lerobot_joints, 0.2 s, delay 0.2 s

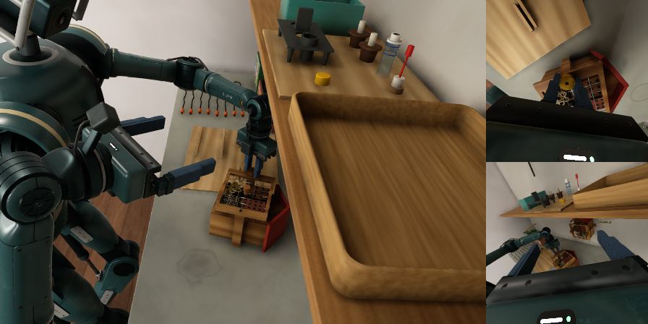R joints 22 54 50 129 -75 84 6, 341 -332 505, 78 62 -13, 61 -79 -7, 110. L joints 78 16 -77 72 -105 95 94, 540 65 147, 1 0 -100, 63 -77 1, 26. Torso joints 413. Base. Camera 352 -792 822, 14 79 -60, 99 -10 11
{"right_j1.pos": 21.9, "right_j2.pos": 54.4, "right_j3.pos": 49.5, "right_j4.pos": 128.5, "right_j5.pos": -74.7, "right_j6.pos": 84.5, "right_j7.pos": 5.6, "right_grip.pos": 100, "left_j1.pos": 78.0, "left_j2.pos": 16.1, "left_j3.pos": -76.6, "left_j4.pos": 72.5, "left_j5.pos": -104.6, "left_j6.pos": 95.5, "left_j7.pos": 93.6, "left_grip.pos": 24, "t1.pos": 413.5, "forward.pos": 0.0, "left.pos": 0.0, "turn_left.pos": 0.0}

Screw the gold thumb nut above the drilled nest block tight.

{"right_j1.pos": 21.9, "right_j2.pos": 54.4, "right_j3.pos": 49.6, "right_j4.pos": 128.5, "right_j5.pos": -74.7, "right_j6.pos": 84.5, "right_j7.pos": 5.6, "right_grip.pos": 100, "left_j1.pos": 79.9, "left_j2.pos": 16.3, "left_j3.pos": -79.8, "left_j4.pos": 72.4, "left_j5.pos": -101.9, "left_j6.pos": 93.8, "left_j7.pos": 44.5, "left_grip.pos": 21, "t1.pos": 413.5, "forward.pos": -0.1, "left.pos": 0.2, "turn_left.pos": 0.0}
